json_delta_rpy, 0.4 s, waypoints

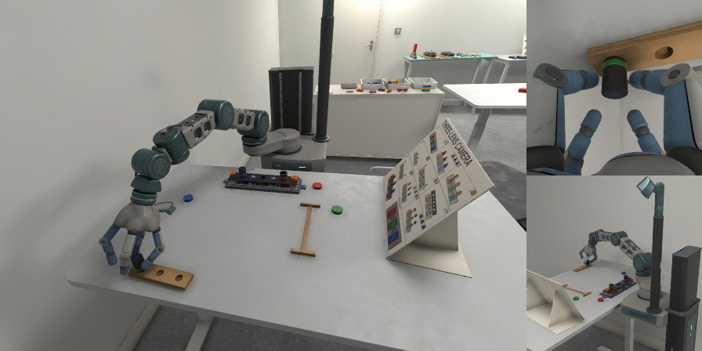R 818 -288 62, 50 -19 -85, 81 45 38, 58, tips 0 -39 158, 38 0 157, 0 39 157, -38 0 157. Base. Camera 1165 189 568, -82 -23 -52, -23 97 -7

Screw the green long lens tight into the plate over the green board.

{"arm": {"position": {"x": 0.0, "y": 0.1, "z": 0.4}, "grip": 0.33, "thumb": {"thumb_x": 0.0, "thumb_y": 6.0, "thumb_z": 0.0}, "index": {"index_x": -4.0, "index_y": 0.0, "index_z": 1.0}, "middle": {"middle_x": 0.0, "middle_y": 0.1, "middle_z": -0.1}, "ring": {"ring_x": -0.6, "ring_y": 0.0, "ring_z": -0.1}}}
